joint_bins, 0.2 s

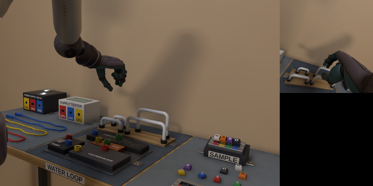R joints 19 36 51 123 37 -46 -38, 557 181 193, 43 15 -89, 90 0 44, 21, tips 15 29 124, 23 64 125, 6 65 126, -10 40 67, -21 39 59. Torso joints 691. Camera 20 -558 328, 65 74 -17, 75 -66 4

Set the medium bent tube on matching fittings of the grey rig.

113 137 119 114 135 138 107 56 128 128 128 128 128 128 128 128 128 128 128 128 128 128 128 128
